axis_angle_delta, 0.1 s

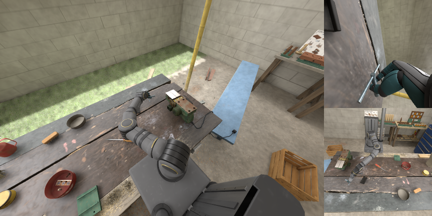R 620 -243 840, -12 -61 -79, 97 -26 5, 1, tips 14 28 104, 14 45 106, 5 38 53. Base. Head -38 52. Camera 0 112 1560, 49 -39 -78, -62 -78 0

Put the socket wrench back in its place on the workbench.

position: 0.3 -0.2 -1.3; rotation: -0.80 0.16 0.57 1.2; gripper: 0.0; thumb: 0.2 1.2 -0.4; index: 0.2 -1.1 -0.5; middle: 0.0 0.0 0.0
base: 0.0 0.0 0.0
head: 0.1 0.0
